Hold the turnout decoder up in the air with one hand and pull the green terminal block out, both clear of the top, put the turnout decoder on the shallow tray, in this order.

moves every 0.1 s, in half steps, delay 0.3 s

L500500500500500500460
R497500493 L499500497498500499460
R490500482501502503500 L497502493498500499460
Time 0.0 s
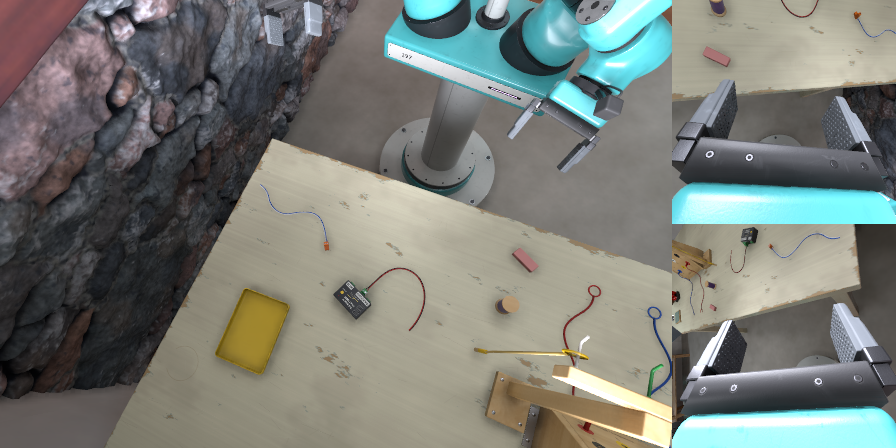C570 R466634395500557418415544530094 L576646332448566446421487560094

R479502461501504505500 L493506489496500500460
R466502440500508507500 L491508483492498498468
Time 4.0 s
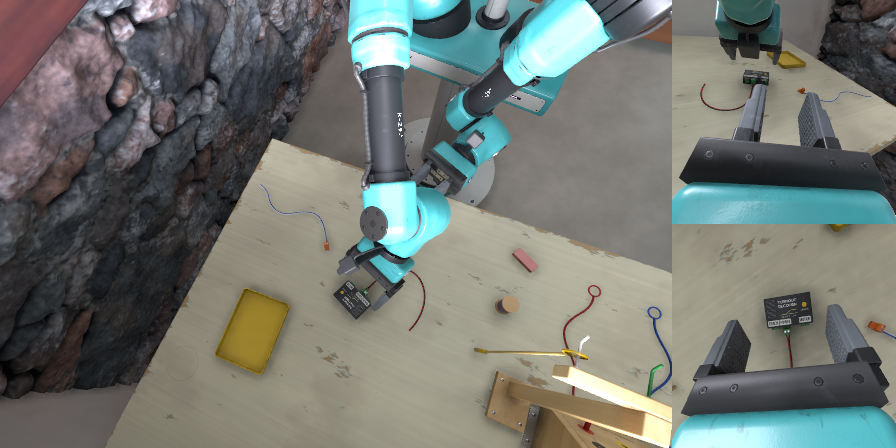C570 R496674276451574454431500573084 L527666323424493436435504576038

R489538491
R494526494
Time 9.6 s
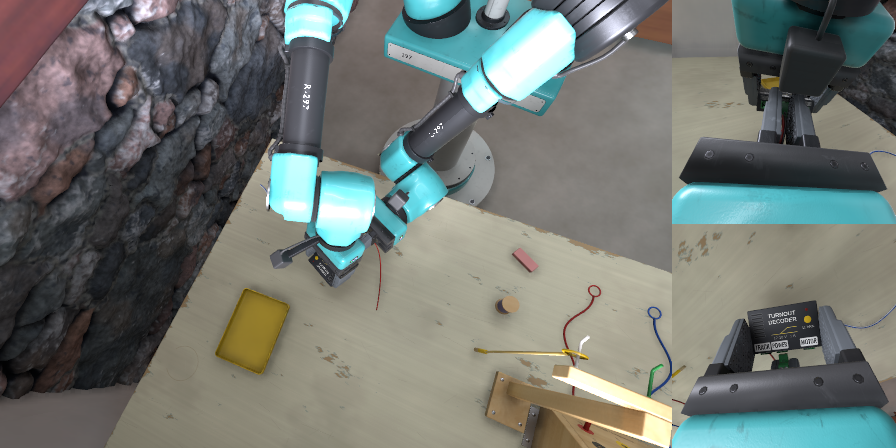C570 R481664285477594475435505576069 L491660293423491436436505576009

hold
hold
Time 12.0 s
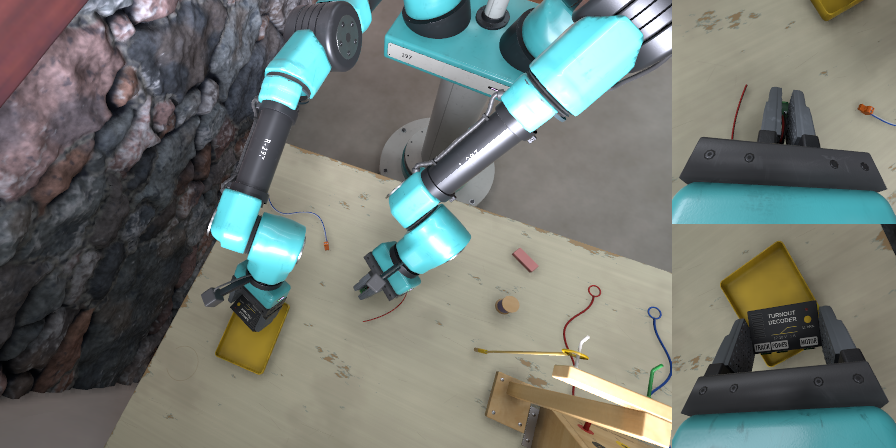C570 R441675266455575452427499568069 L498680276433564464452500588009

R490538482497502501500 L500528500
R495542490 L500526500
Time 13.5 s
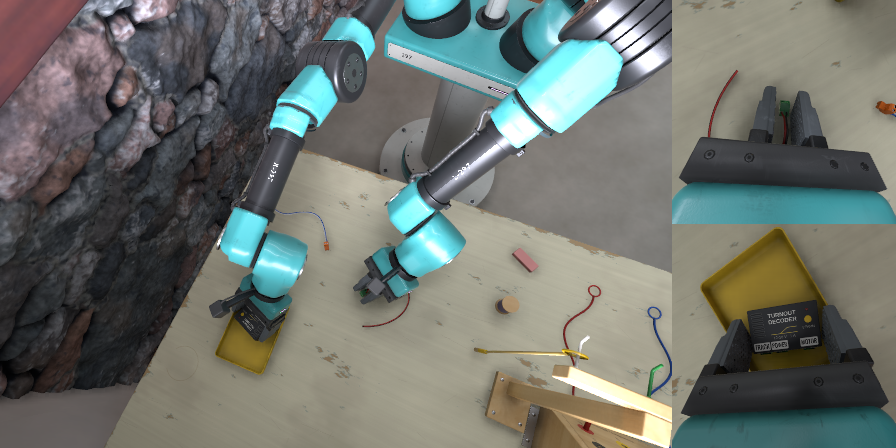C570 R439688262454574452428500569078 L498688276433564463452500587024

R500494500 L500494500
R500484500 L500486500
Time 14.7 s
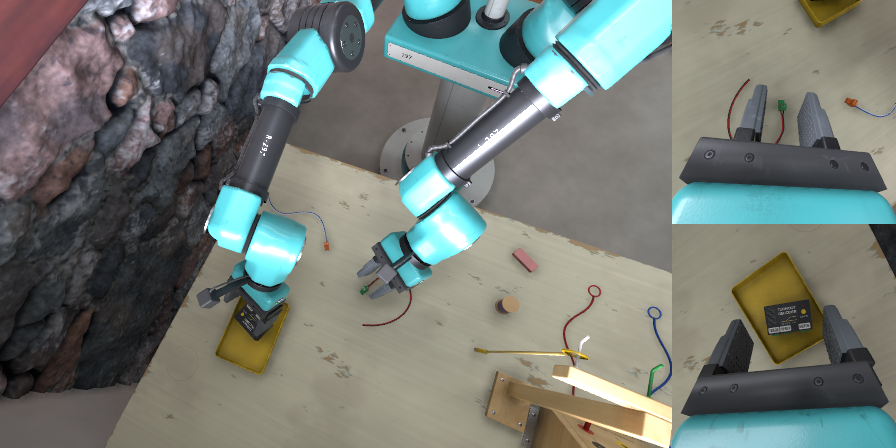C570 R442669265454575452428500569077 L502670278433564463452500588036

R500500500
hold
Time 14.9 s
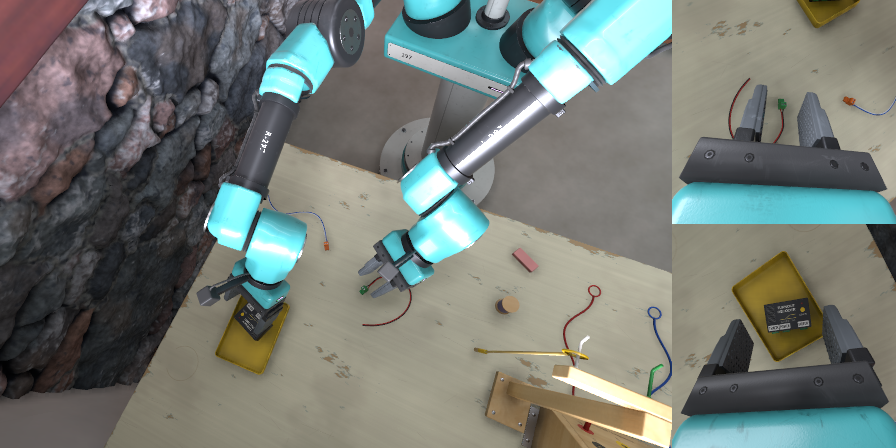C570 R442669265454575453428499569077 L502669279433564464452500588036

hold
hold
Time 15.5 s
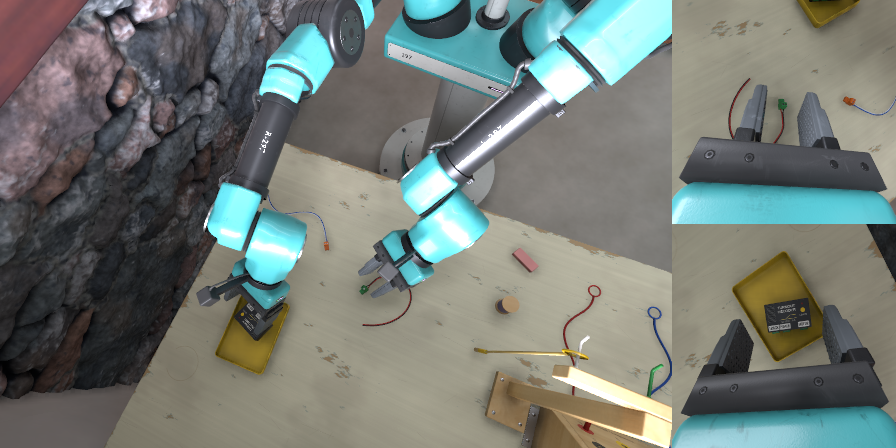C570 R442669265454575453428499569077 L502669279433564464452500588036

hold
hold
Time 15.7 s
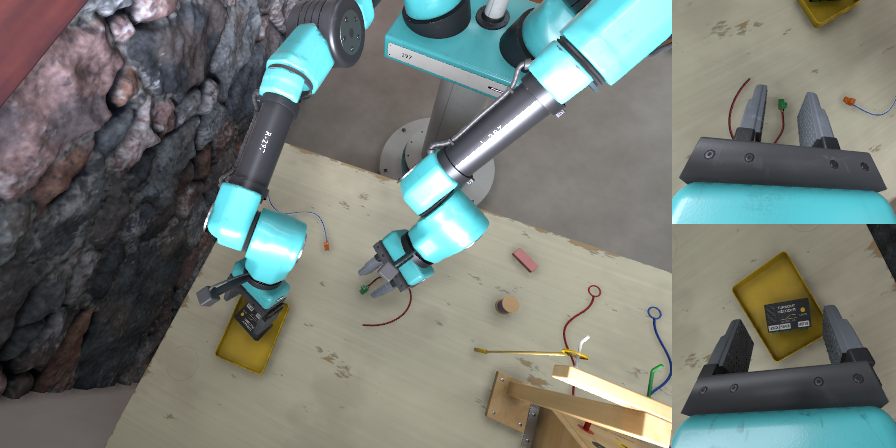C570 R442669265454575453428499569077 L502669279433564464452500588036

hold
hold
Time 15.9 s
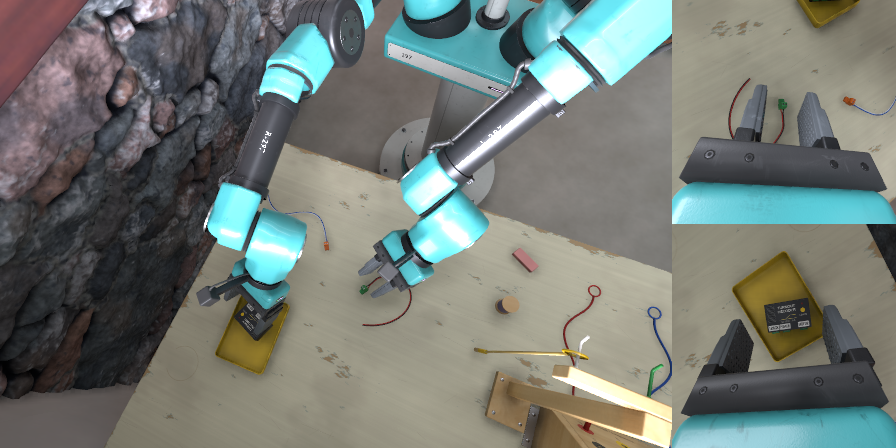C570 R442669265454575453428499569077 L502669279433564464452500588036

hold
hold
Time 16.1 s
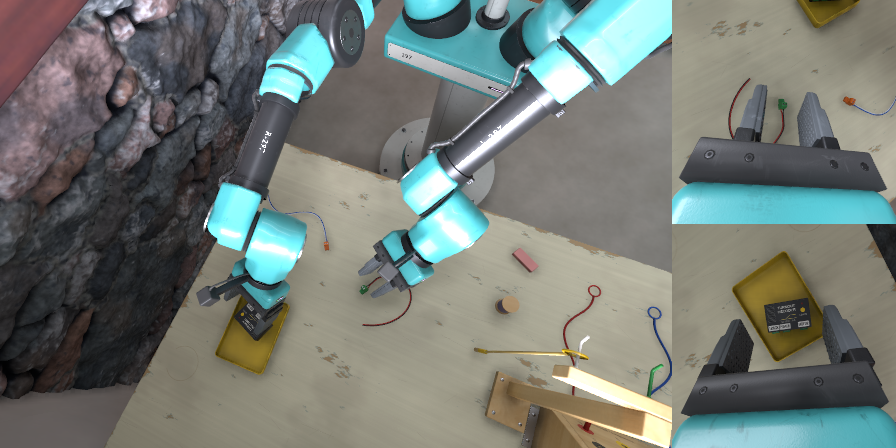C570 R442669265454575453428499569077 L502669279433564464452500588036

hold
hold
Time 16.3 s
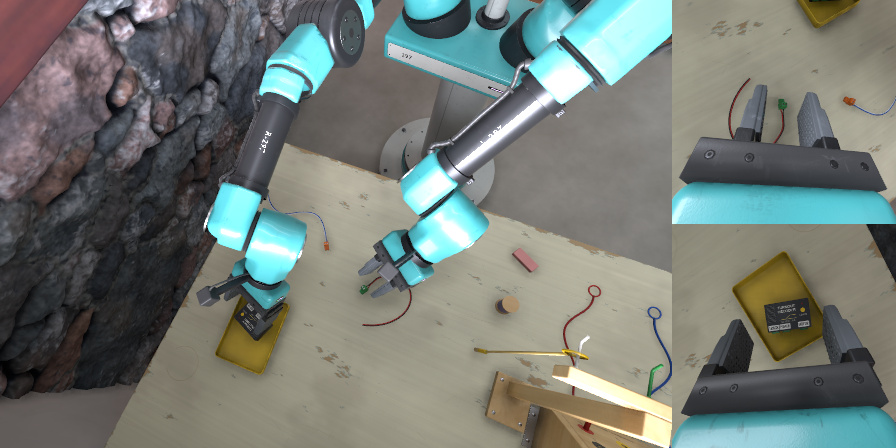C570 R442669265454575453428499569077 L502669279433564464452500588036

hold
hold
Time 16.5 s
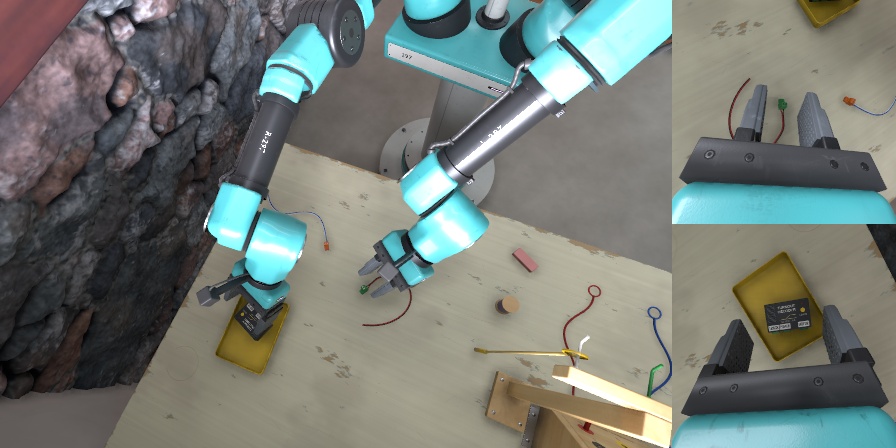C570 R442669265454575453428499569077 L502669279433564464452500588036

done
